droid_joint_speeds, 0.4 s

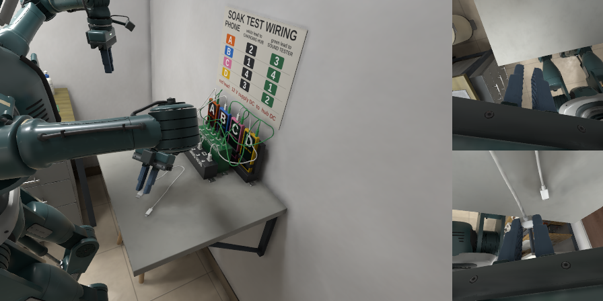R joints 98 17 -118 97 -63 91 -144, 334 -116 68, -46 -34 -82, 59 -80 0, 16. L joints 135 62 -102 124 -60 98 -143, 329 233 312, 6 -3 -100, -43 -90 0, 13. Torso joints 412. Base. Camera 192 -689 606, 49 68 -55, 85 -51 14

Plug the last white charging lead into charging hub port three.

[0.23, 0.21, 0.18, 0.05, -0.39, -0.62, 0.50, 1.00, 0.00, 0.00, 0.00, 0.00, 0.00, 0.00, 0.00, 0.88, 0.000, 0.000, 0.000, 0.000]
